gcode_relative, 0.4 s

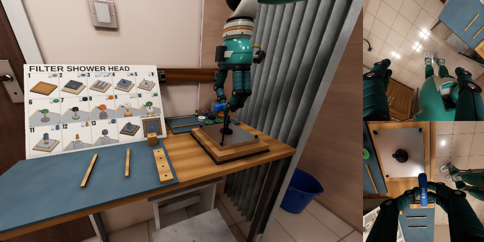R 277 -404 164, 1 2 -100, -85 53 0, 10, tips 0 -14 145, 12 13 146, -12 13 146. L 342 184 389, 0 0 -100, 0 -100 0, 126, tips 0 75 145, 12 -74 147, -12 -74 147. Base. Head -52 22. Camera 165 -73 252, 58 -73 -37, -78 -62 0

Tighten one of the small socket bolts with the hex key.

T1 G91 G1 X-2.9 Y-0.2 Z0.3 A-0.6 B-0.6 C44.0 S0.0
